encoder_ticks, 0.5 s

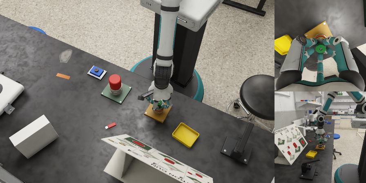R joints -29 41 112 -1 27 -163, 478 236 89, 0 -1 -100, -98 -22 0, 40, tips 0 -28 147, 26 -8 146, 17 22 147, -16 22 147, -27 -9 147. Torso joints 728. Base. Camera 1033 536 1153, -43 -33 -84, -60 80 -1
1713,2517,3323,2042,2353,196,40,0,-28,147,26,-8,146,17,22,147,-16,22,147,-27,-9,147,728,0,0,2048

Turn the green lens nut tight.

1715,2518,3322,2049,2354,138,40,0,-28,147,27,-9,146,17,23,147,-17,23,147,-27,-9,147,728,0,0,2048
